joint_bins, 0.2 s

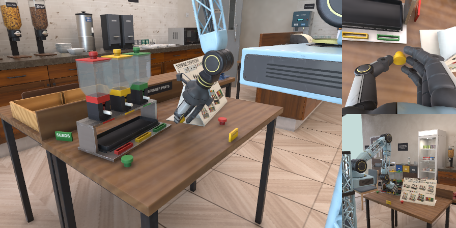R joints -16 50 -4 144 -3 -48 84, 548 98 76, 55 11 -83, 34 -93 11, 32, tips 0 -26 176, 30 20 177, 0 28 179, -30 18 177. Torso joints 614. Base. Camera -181 686 409, 76 -56 -33, -59 -81 -1

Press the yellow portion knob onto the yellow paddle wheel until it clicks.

119 145 137 127 139 75 135 28 128 126 129 128 129 128 128 128 128 128 129 128 128 128 128 128
